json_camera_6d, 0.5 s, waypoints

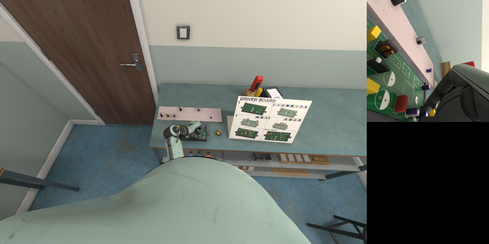R 108 85 945, 56 57 60, 43 -82 37, 0, tips 20 43 149, 22 70 151, 8 54 75, -14 51 67. Base. Camera 899, 0 -54 -84
{"arm": {"position": [0.108, 0.085, 0.945], "rotation": [-0.703, -0.048, 0.709, 0.433, -0.820, 0.374], "gripper": 0.000, "thumb": [0.020, 0.043, 0.149], "index": [0.022, 0.070, 0.151], "middle": [0.008, 0.054, 0.075], "ring": [-0.014, 0.051, 0.067]}, "base": [0.000, 0.000, 0.000]}

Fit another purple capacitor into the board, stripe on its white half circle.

{"arm": {"position": [0.108, 0.084, 0.943], "rotation": [-0.713, -0.045, 0.700, 0.426, -0.820, 0.381], "gripper": 0.000, "thumb": [0.022, 0.052, 0.146], "index": [0.023, 0.060, 0.147], "middle": [0.008, 0.054, 0.075], "ring": [-0.014, 0.051, 0.067]}, "base": [0.000, 0.000, 0.001]}
